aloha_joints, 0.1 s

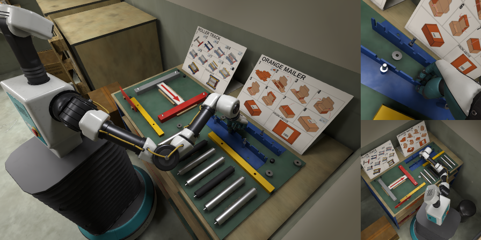R joints 32 57 85 48 -84 14, 500 -580 35, -17 6 -98, 92 -34 -18, 0, tips 15 40 124, 24 54 125, 6 54 125, -10 40 63, -21 39 57. Torso joints 212. Base. Camera -103 -763 757, 53 44 -73, 58 -81 -6
[0.554, 0.990, 1.478, 0.839, -1.461, 0.251, 0.00, 0.015, 0.040, 0.124, 0.024, 0.054, 0.125, 0.006, 0.054, 0.125, -0.010, 0.040, 0.063, -0.021, 0.039, 0.057, 0.212, 0.000, 0.000, 0.000]

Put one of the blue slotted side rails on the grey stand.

[0.566, 1.000, 1.485, 0.848, -1.478, 0.254, 0.00, 0.018, 0.066, 0.112, 0.020, 0.041, 0.120, 0.005, 0.042, 0.119, -0.010, 0.040, 0.061, -0.020, 0.040, 0.055, 0.212, 0.000, 0.000, 0.000]
